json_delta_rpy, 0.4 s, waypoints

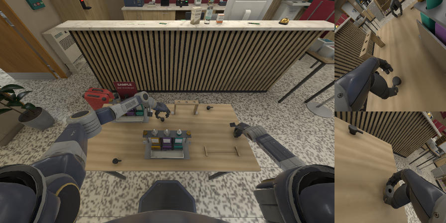R 465 -480 16, 0 1 -100, 87 -49 0, 29, tips 15 24 124, 24 67 125, 6 69 125, -10 40 61, -21 40 56. L 582 35 54, 0 0 -100, -26 97 0, 48, tips 15 -15 124, 24 -78 126, 7 -78 126, -10 -40 66, -21 -39 59. Base. Head 0 52. Camera 109 -1 721, 61 0 -79, 0 -100 0

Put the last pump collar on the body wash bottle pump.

{"right": {"position": {"x": -2.7, "y": 17.4, "z": 57.8}, "rotation": {"roll": 0.1, "pitch": 0.0, "yaw": 5.6}, "grip": 0.14, "thumb": {"thumb_x": 0.8, "thumb_y": 11.9, "thumb_z": -2.8}, "index": {"index_x": -0.9, "index_y": -5.8, "index_z": -1.2}, "middle": {"middle_x": -0.1, "middle_y": -6.6, "middle_z": -2.1}, "ring": {"ring_x": -0.5, "ring_y": 0.4, "ring_z": -4.2}, "little": {"little_x": -0.2, "little_y": 0.5, "little_z": -3.0}}, "left": {"thumb": {"thumb_x": 0.1, "thumb_y": 0.3, "thumb_z": 0.0}, "index": {"index_x": 0.0, "index_y": -0.5, "index_z": 0.0}, "ring": {"ring_x": -0.1, "ring_y": -0.7, "ring_z": -0.6}, "little": {"little_x": 0.3, "little_y": 0.0, "little_z": 0.0}}, "base": {"forward": -0.1, "left": 0.1, "turn_left": 0.0}}
